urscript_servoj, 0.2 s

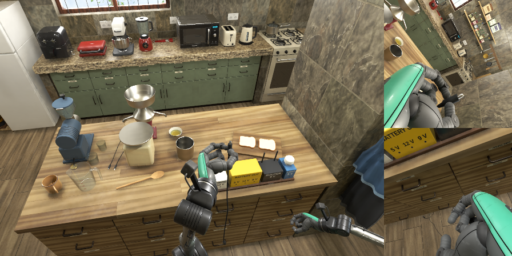R joints -10 101 23 135 97 -47 97, 421 -156 124, -5 79 -62, 82 -32 -47, 10, tips 17 29 106, 17 65 108, 7 44 74, -10 40 66, -21 39 59. L joints 125 24 -10 76 57 -106 113, 418 191 719, 42 -91 4, -87 -40 28, 1, tips 19 -35 105, 20 -56 107, 6 -46 63, -10 -44 56, -23 -42 51. Torso joints 233. Base. Camera 24 353 1170, 74 -10 -67, -14 -99 -1
servoj([-0.1799, 1.7700, 0.3956, 2.3521, 1.6847, -0.8157, 1.6921]) # right
rq_move(227) # right
set_thumb([0.017, 0.029, 0.106]) # right
set_index([0.017, 0.065, 0.108]) # right
set_middle([0.007, 0.044, 0.074]) # right
set_ring([-0.010, 0.040, 0.066]) # right
set_little([-0.021, 0.039, 0.059]) # right
servoj([2.1814, 0.4177, -0.1719, 1.3320, 0.9952, -1.8437, 1.9723]) # left
rq_move(253) # left
set_thumb([0.019, -0.035, 0.105]) # left
set_index([0.020, -0.056, 0.107]) # left
set_middle([0.006, -0.046, 0.063]) # left
set_ring([-0.010, -0.044, 0.056]) # left
set_little([-0.023, -0.042, 0.051]) # left
set_torso([0.233])
set_base([0.000, 0.000, 0.0000])

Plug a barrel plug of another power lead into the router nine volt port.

servoj([-0.1840, 1.7832, 0.4001, 2.3540, 1.6860, -0.8088, 1.7014]) # right
set_thumb([0.017, 0.029, 0.107]) # right
servoj([2.1797, 0.4226, -0.1674, 1.3319, 0.9977, -1.8448, 1.9693]) # left
rq_move(255) # left
set_thumb([0.021, -0.044, 0.101]) # left
set_index([0.021, -0.047, 0.102]) # left
set_base([0.000, -0.014, 0.0007])
